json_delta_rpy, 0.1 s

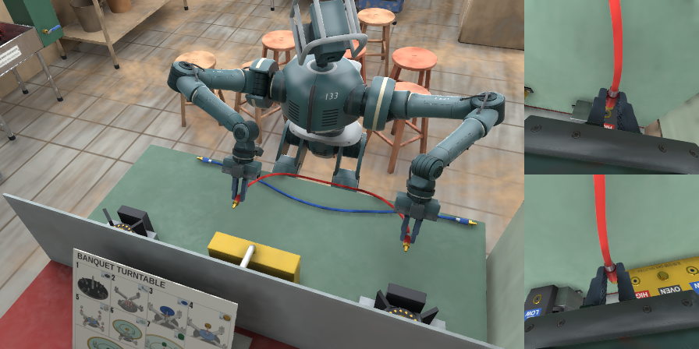R 495 -126 105, 45 0 -89, -1 100 -1, 16. L 478 383 103, 44 1 -90, -2 100 0, 16. Base. Camera 1233 281 1033, -65 -28 -71, -36 93 -4

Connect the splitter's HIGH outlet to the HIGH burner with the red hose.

{"right": {"position": {"x": 11.8, "y": 14.3, "z": -9.0}, "grip": 0.00}, "left": {"position": {"x": 13.5, "y": 0.0, "z": -9.6}, "grip": 0.00}}
